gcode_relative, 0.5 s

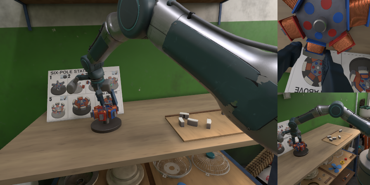R 716 337 81, 34 -7 -94, 20 98 0, 50. Base. Camera -37 245 344, 96 -12 -27, -14 -99 -5

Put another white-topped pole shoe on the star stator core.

G91 G1 X-2.0 Y-3.4 Z52.9 A0.2 B-0.6 C-1.5 S50.2
